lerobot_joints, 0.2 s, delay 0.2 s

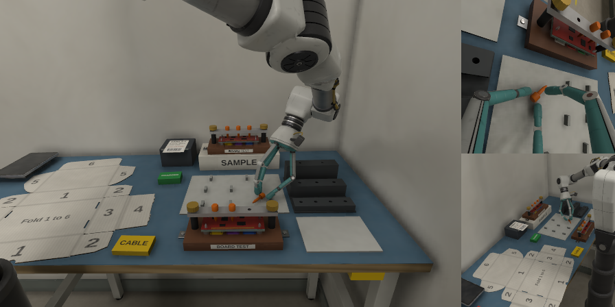R joints 60 52 -98 37 -60 89 81, 429 -446 21, -42 40 -82, 31 91 28, 28, tips 0 -20 199, 18 10 199, -18 10 199. Torso joints 530. Base. Camera -218 -435 435, 91 11 -41, 10 -99 -4
{"j1.pos": 59.9, "j2.pos": 52.1, "j3.pos": -98.3, "j4.pos": 36.5, "j5.pos": -60.2, "j6.pos": 88.7, "j7.pos": 80.7, "grip.pos": 16, "thumb_x.pos": 0.0, "thumb_y.pos": -20.4, "thumb_z.pos": 199.2, "index_x.pos": 17.8, "index_y.pos": 10.1, "index_z.pos": 199.1, "middle_x.pos": -17.8, "middle_y.pos": 9.7, "middle_z.pos": 199.4, "t1.pos": 529.9, "forward.pos": 0.0, "left.pos": 0.0, "turn_left.pos": 0.0}

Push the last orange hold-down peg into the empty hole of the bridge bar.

{"j1.pos": 59.5, "j2.pos": 51.9, "j3.pos": -98.2, "j4.pos": 36.4, "j5.pos": -60.2, "j6.pos": 88.3, "j7.pos": 80.7, "grip.pos": 16, "thumb_x.pos": 0.0, "thumb_y.pos": -20.4, "thumb_z.pos": 199.2, "index_x.pos": 17.9, "index_y.pos": 10.2, "index_z.pos": 199.1, "middle_x.pos": -17.7, "middle_y.pos": 10.7, "middle_z.pos": 199.3, "t1.pos": 529.9, "forward.pos": -0.1, "left.pos": 0.1, "turn_left.pos": 0.0}
